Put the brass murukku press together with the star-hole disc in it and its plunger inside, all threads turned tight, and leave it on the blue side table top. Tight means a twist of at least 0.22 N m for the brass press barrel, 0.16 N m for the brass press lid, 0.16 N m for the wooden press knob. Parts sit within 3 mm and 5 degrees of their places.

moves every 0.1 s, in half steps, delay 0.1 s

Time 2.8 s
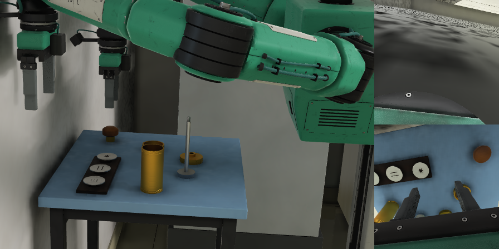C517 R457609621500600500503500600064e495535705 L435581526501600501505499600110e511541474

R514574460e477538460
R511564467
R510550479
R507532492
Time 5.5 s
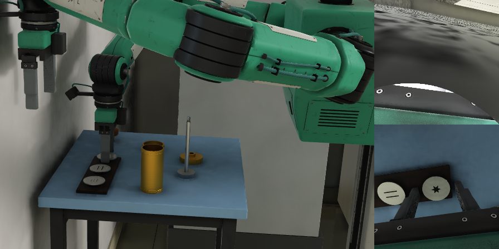C517 R456638610500600500503500600064e488552692 L435581527501600501505499600110e511541474

R502498502498500500460
R502498502498500500460
R502498502500500500460
R502498502500500500490
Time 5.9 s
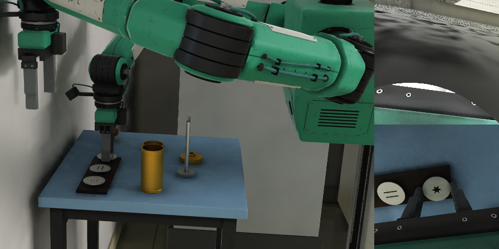C517 R456638610500600500503500600047e488552692 L435581527501600501505499600110e511541474

R502498502500500500490
R502498502500500500490
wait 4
R503478503
R510458510
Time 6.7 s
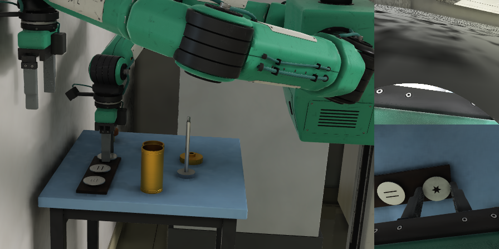C517 R456638610500600500503500600047e488552692 L435581527501600501505499600110e511541474

R529446530e516460535
R549446553
R562458566
R567474571
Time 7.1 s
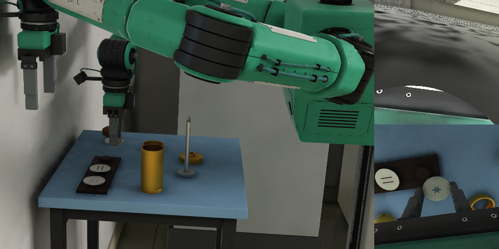C517 R462628616499600500503500600047e491544700 L435581526501600501505499600110e511541474

R569486573 L500498502
R569496571
R563508564
R550518552e526506543
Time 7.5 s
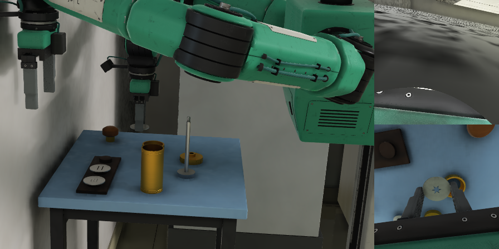C517 R476625632499600500503501600047e500541717 L435581527501600501505499600110e511541474

R529522530e513506524
R513522513
hold
R502502502
